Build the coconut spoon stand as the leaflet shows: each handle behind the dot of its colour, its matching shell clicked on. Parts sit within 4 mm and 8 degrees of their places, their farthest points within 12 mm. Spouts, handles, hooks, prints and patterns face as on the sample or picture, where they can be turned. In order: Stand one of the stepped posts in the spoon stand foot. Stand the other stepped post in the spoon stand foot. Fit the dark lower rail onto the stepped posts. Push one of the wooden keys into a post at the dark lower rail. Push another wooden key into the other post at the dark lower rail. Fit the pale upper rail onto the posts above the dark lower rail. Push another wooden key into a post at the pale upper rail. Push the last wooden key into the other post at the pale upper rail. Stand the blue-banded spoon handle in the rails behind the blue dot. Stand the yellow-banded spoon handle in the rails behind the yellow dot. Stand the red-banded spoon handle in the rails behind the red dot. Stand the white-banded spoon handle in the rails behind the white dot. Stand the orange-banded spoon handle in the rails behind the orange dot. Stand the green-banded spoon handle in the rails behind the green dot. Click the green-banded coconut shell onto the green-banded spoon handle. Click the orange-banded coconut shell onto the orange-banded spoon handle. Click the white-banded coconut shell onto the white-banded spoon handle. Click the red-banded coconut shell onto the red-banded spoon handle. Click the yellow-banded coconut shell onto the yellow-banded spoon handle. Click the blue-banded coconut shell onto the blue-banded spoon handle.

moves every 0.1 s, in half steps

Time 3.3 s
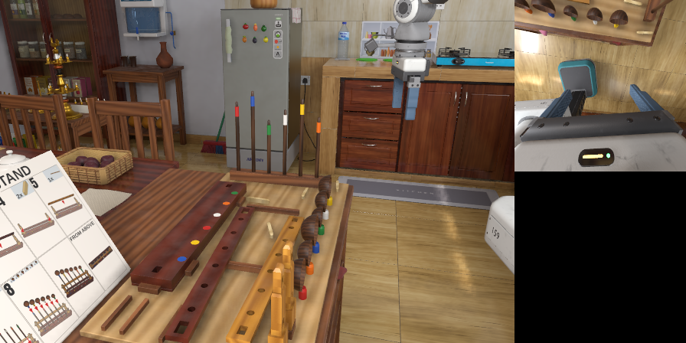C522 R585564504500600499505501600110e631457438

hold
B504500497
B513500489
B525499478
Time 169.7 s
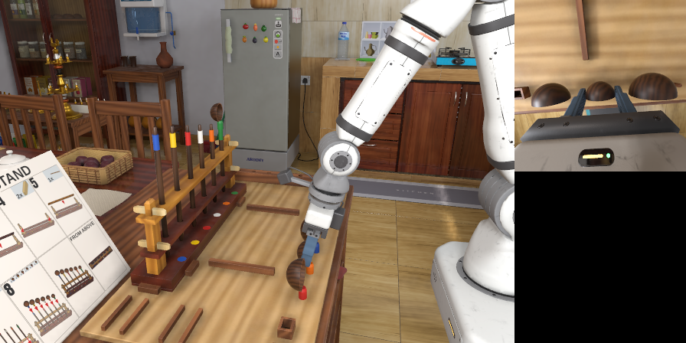C522 R524625443480598506527500596052e588490432

R500500500500500500490
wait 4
R500482500
R499462501
R491430505
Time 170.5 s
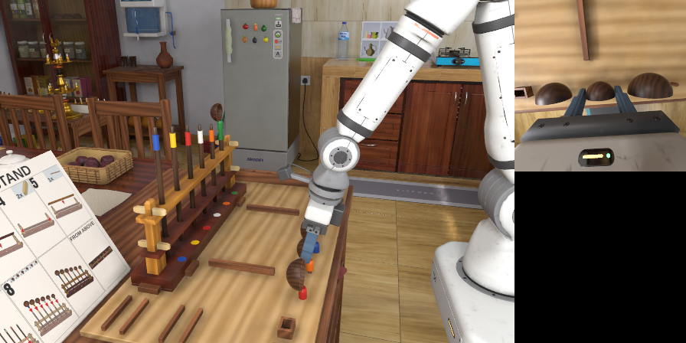C522 R523621443480598506527500596052e591489432

R481406509
R471390515
R465386518
R459388523
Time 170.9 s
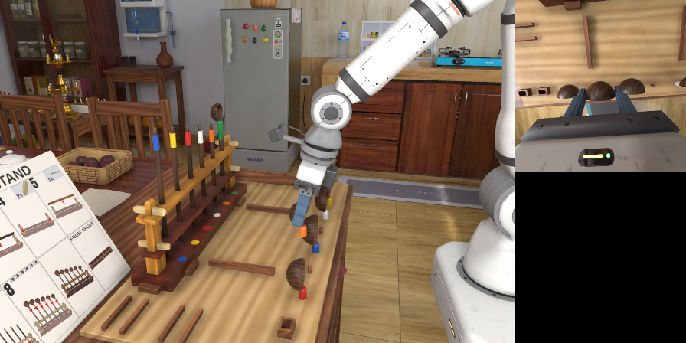C522 R518601446480598506527500596052e604486430

R456390529501500501500
R451394538
R449400545
R444408558
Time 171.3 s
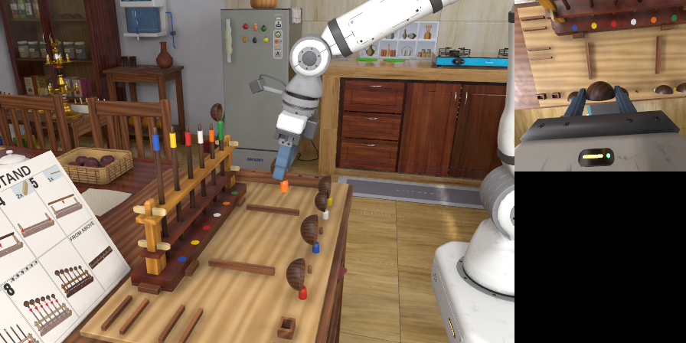C522 R509579453479598506527500596052e606486430

R442418567500500503500
R439430578
R437442585
R435456592
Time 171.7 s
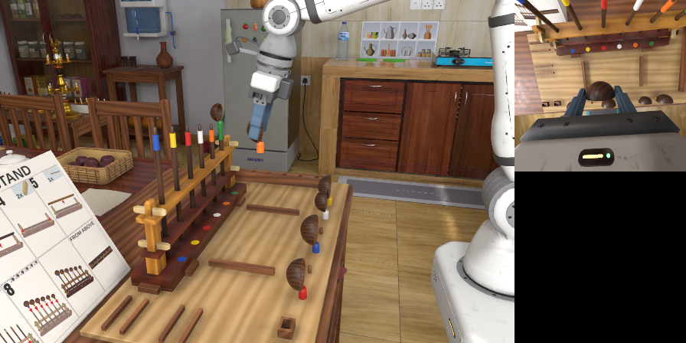C522 R498565465478597505526501596052e596488435

R436468600501502501500
R437480604
R438488605503500503500
R438496605
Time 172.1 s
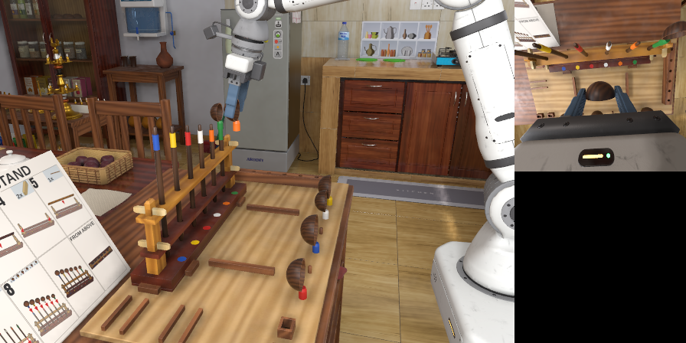C522 R483560488477597506527501596052e581493445

R440498607
R441500606500500503500
R446500599
R457500575
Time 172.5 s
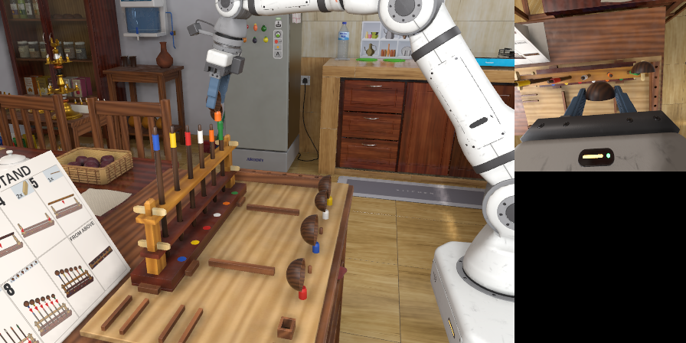C522 R473560507476597505526501596052e566505458

R472500549
R487498522
hold
R500498500501500501500
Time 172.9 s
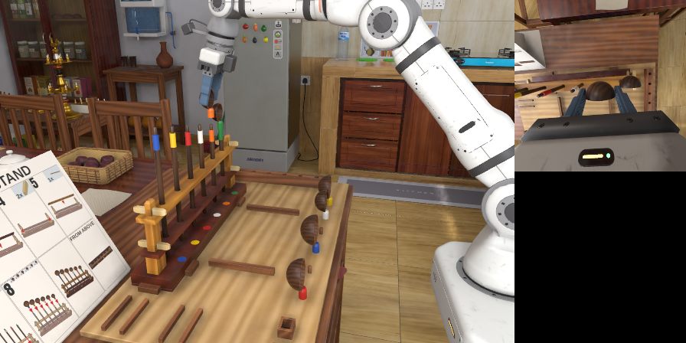C522 R468560516476597506526501596052e561510463

hold
hold
R500512500503500500500
R499524499504500502500
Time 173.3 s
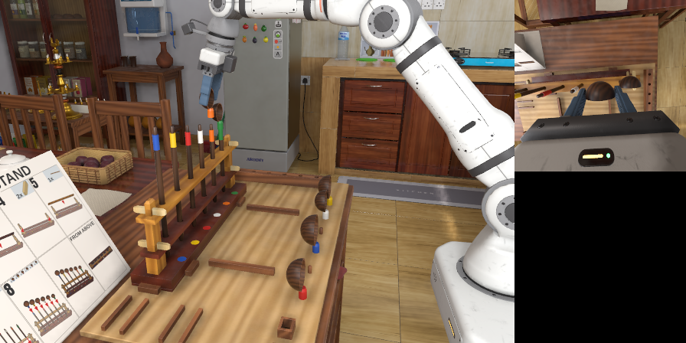C522 R467560516475597507526500596052e562510463

R499530499
R499526499
R499524501
R499522501501498499510
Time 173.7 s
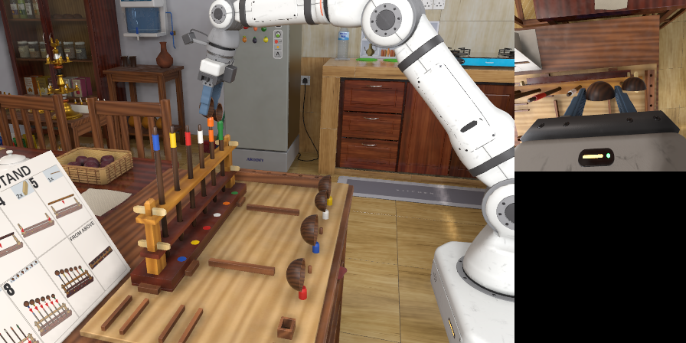C522 R467566516474596508526499596052e562509462

R500512503501500499509
R500504500500500500500
hold
R501498499
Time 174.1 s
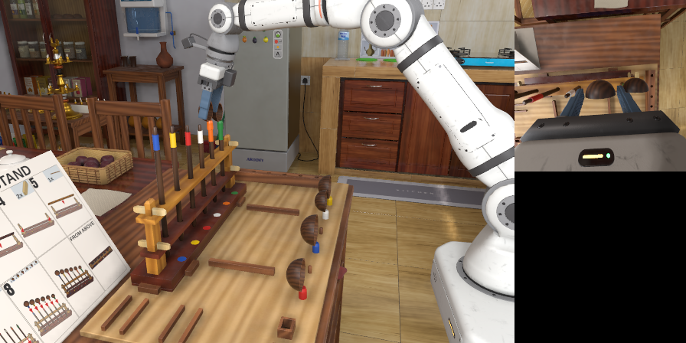C522 R467568516475596508526499597061e562509462

R504486499
R507472499
R507464499500500497500
R504466499496500493460
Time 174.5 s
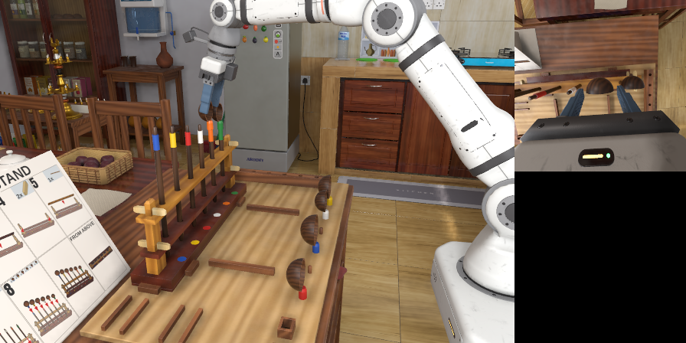C522 R468563516475597508526499597061e563509462

R499472499492500485460
R494478502491502481460
R494484502494502481460
R497490503495502486465
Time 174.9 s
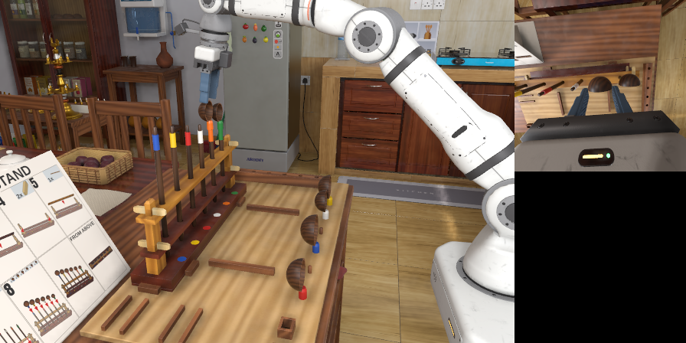C522 R467559516486599504527500596039e554517466

R500492500496500493500
R500496500497500497500
hold
R500500500
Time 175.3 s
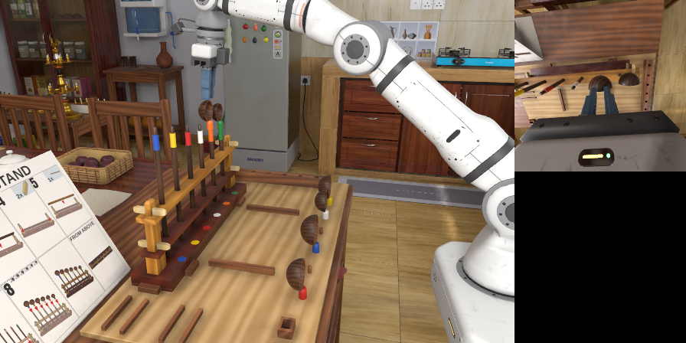C522 R467558516490599502527501596013e551522468

hold
hold
hold
R500504500503500503500
R500508500502500506500
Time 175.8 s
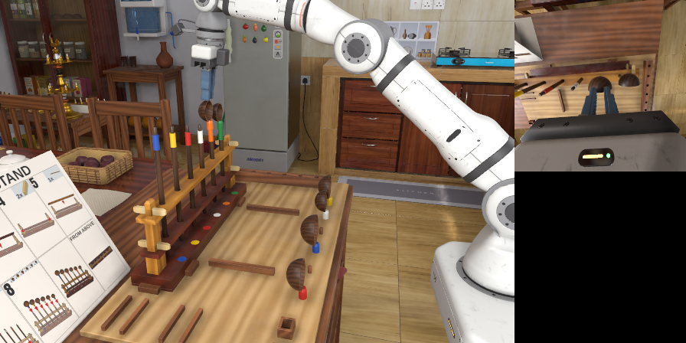C522 R467559516489599503527500596013e551521468

R501514499501500507500
R501520501
R500530503
R497544503
